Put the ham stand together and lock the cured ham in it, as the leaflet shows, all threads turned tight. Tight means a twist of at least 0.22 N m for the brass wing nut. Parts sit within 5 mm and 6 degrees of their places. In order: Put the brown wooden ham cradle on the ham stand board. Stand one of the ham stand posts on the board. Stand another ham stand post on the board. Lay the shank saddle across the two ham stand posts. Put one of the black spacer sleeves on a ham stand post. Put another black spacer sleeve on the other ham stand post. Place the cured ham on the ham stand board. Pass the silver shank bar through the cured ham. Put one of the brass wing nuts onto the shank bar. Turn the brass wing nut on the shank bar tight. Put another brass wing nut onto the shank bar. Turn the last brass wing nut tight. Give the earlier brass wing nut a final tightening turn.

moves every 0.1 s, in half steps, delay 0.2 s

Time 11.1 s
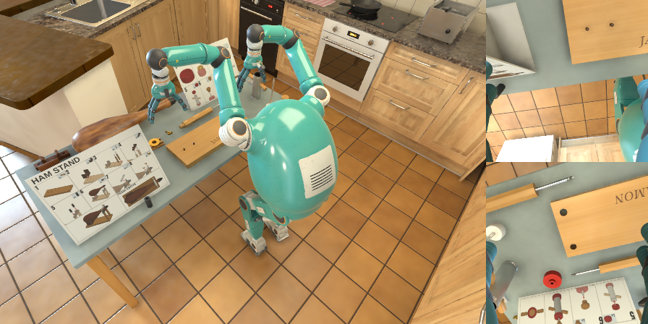C549 R518679528500600500417500445126t500425646i512574647m488574647e565648580 L431678469500600500583500555126t500575645i512426647m488426647e482643519

hold
R500496500e492506501 L500496500e494502503
R502486500e478512503 L500486498e485504506
R500474498e472510500 L500474498e481498505
R500462498502500500500e475496496 L500462498e482488503
R502452498e485478492 L502452498502500502500e484480499
R502448498e496462490 L502448498e487474496
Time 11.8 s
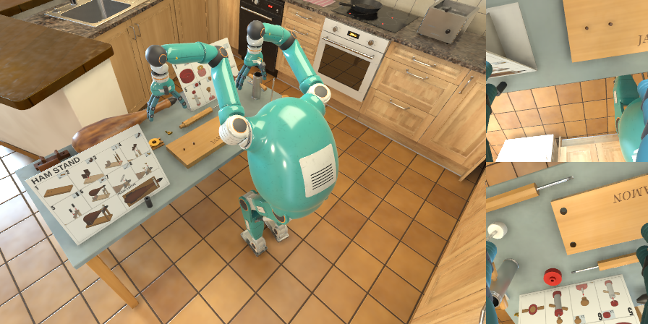C549 R518675528500600500417500445126t500425646i512574647m488574647e561649580 L432674469500600500583500555126t500575645i512426647m488426647e479643519

R500454500500500502500e505458493 L502454500e491472495
R500458500e507458493 L500456500e495468495
R502458500e507458493 L500458500e497466494
R502458498502500500500e509454491 L502458498e499466494
R500456498e511452490 L502456498e501464492
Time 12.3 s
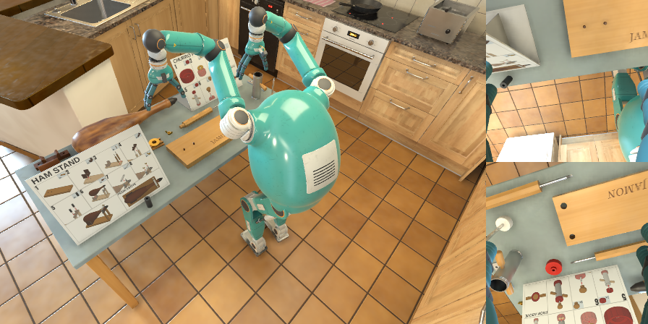C549 R518662528499600501417500445126t500425646i512574647m488574647e560640578 L432661468499600501583500555126t500575645i512426647m488426647e476636518

R500456498e511454490 L500458498502500502500e503462491
R502456498e512454488 L500456498e504462489
R502454498e516452485 L502452498e506462487
R500460500e516458485 L502460500e508468487
R500462500e516462485 L500464500e510470484
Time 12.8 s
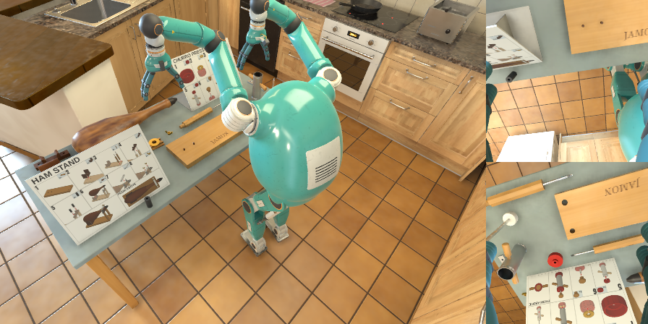C549 R519647527499600502417500445126t500425646i512574647m488574647e564624574 L432647468498600502583501555126t500575645i512426647m488426647e477623515

R500460500e519460481 L498462500e513466480
R498470502e523466480 L498468502e519470479
R497482507498500500500e527474480 L497482505498500498500e525476478
R495496509496500499500e519490489 L495496507e516490487
R495506507 L497504507498500498500
